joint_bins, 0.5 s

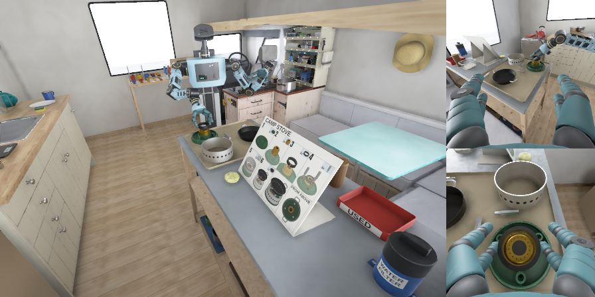R joints 61 14 -47 62 33 -59 109, 735 -95 113, 69 19 -70, 26 -96 0, 86, tips 19 -51 131, 19 51 131, -19 39 132, -19 -44 132. L joints -7 28 52 130 98 -84 53, 410 343 273, 74 -62 -24, -65 -76 -6, 112, tips 19 66 131, 19 -66 131, -19 -66 131, -19 66 131. Torso joints 665. Base. Camera 1960 -121 637, -86 10 -51, 15 99 -6

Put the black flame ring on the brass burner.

126 125 124 119 128 135 128 196 128 128 128 128 128 128 128 128 128 128 128 128 128 128 128 128 128 128 128 255 128 128 128 128 128 128 128 128 128 128 128 128 128 128 128 128
